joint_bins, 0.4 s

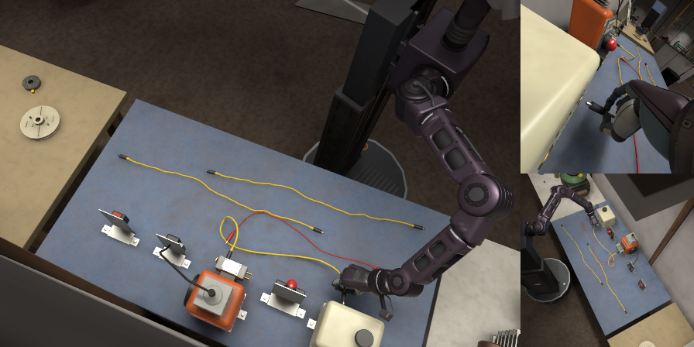R joints 109 27 130 88 2 36 -59, 243 -589 50, 3 -19 -98, -97 -24 2, 0, tips 13 33 90, 17 47 92, 6 38 52, -8 36 47, -18 35 43. Torso joints 637. Base. Camera 180 -891 1197, -27 32 -91, 74 68 2

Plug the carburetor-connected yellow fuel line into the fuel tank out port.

126 133 129 117 128 135 127 0 128 128 128 128 128 128 128 128 128 128 128 128 128 128 128 128 128 128 128
